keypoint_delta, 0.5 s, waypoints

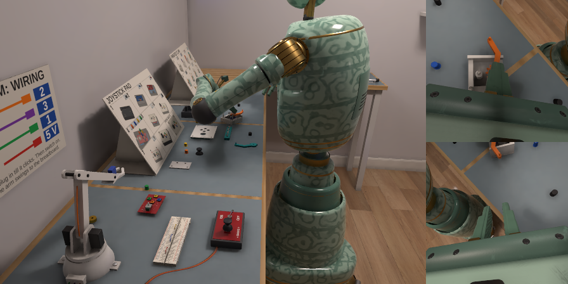R 266 483 1601, -46 70 -54, -76 -1 65, 20. L 92 514 1433, 60 70 39, 55 0 -84, 0. Base. Camera 1372, 0 43 90, 100 1 0

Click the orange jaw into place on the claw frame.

R500500500 L499511501501499499501499499 B500500499
